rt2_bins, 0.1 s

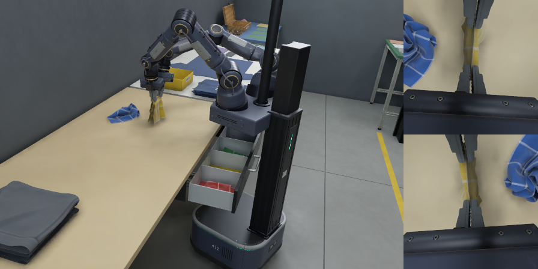R 455 243 937, -9 24 -97, 94 35 0, 2. L 424 324 938, 9 -25 -96, -94 -35 0, 3. Base. Camera -880 1708 1633, 52 -74 -42, -79 -61 8

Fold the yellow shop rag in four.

0 133 129 129 128 128 128 255 133 130 128 128 128 128 255 128 128 128
